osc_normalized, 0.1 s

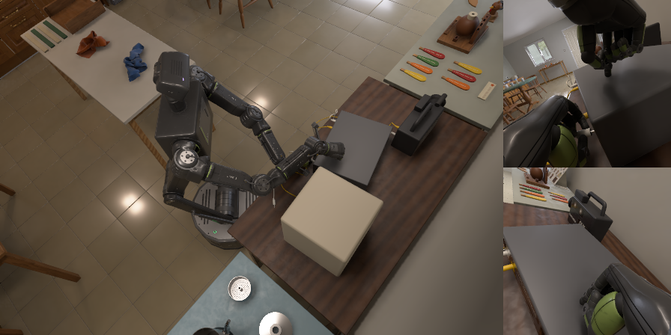R 662 -22 108, 4 24 -97, 100 2 5, 0, tips 21 44 80, 17 49 125, 6 44 75, -10 41 66, -22 39 60. L 564 -21 31, 44 12 -89, -48 -81 -35, 0, tips 9 -38 104, 19 -56 108, 7 -45 63, -10 -44 55, -22 -42 50. Base. Camera 445 -843 1501, -12 48 -87, 99 -1 -14

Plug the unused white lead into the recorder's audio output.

[0.000, 0.002, 0.000, 0.000, 0.000, 0.000, 1.00, 0.000, 0.000, 0.000, -0.001, -0.007, -0.003, 0.000, 0.000, 0.000, 0.000, 0.000, 0.000, 0.000, 0.000, 0.000, 0.004, -0.004, 0.001, 0.002, 0.003, 0.014, 1.00, 0.000, 0.000, 0.000, 0.000, 0.000, 0.000, 0.000, 0.000, 0.000, 0.000, 0.000, 0.000, 0.000, 0.000, 0.000, 0.000, 0.000, 0.000]
